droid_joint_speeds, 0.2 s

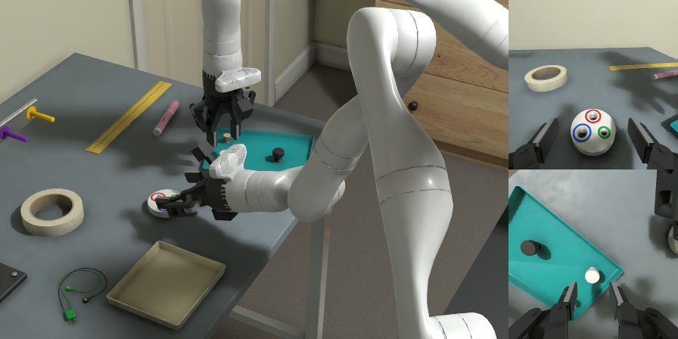R joints 8 62 -40 44 35 82 118, 681 -108 880, 0 0 -100, 47 88 0, 43. L joints 50 55 16 113 -40 -50 -2, 670 68 855, 93 -1 -37, -1 -100 0, 85. Camera -96 1053 1813, 42 -69 -59, -85 -52 0

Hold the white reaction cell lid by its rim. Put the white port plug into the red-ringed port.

[-0.03, 0.05, 0.02, 0.16, 0.02, -0.18, -0.05, 0.50, -0.06, 0.19, -0.02, -0.12, 0.04, -0.05, -0.07, 0.00]
